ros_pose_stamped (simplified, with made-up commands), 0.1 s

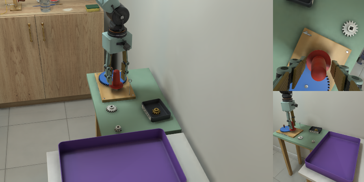R 912 158 894, 0 0 -100, -95 -30 0, 66. Camera 610 -1239 1830, 23 78 -58, 97 -25 5
pose: {position: {x: 0.9121, y: 0.1577, z: 0.8937}, orientation: {x: 0.807, y: -0.590, z: 0.002, w: 0.000}}
gripper: {position: 0.0665}

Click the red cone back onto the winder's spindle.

pose: {position: {x: 0.9117, y: 0.1580, z: 0.9318}, orientation: {x: 0.807, y: -0.590, z: 0.001, w: 0.001}}
